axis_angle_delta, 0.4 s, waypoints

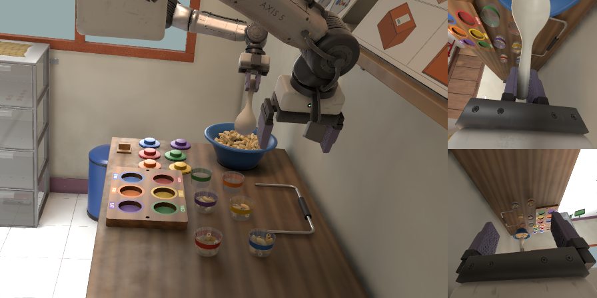R 255 -507 472, 2 31 -95, -100 7 0, 94. L 456 335 302, -11 -55 -83, 98 -20 0, 18. Base. Camera -78 -1245 775, 26 88 -39, 96 -23 13

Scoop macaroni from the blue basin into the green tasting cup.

right position: 0.0 0.0 0.0
left position: 0.0 0.0 -1.0; rotation: -0.12 -0.87 0.48 0.1; gripper: 0.0
base: 0.0 0.0 0.0
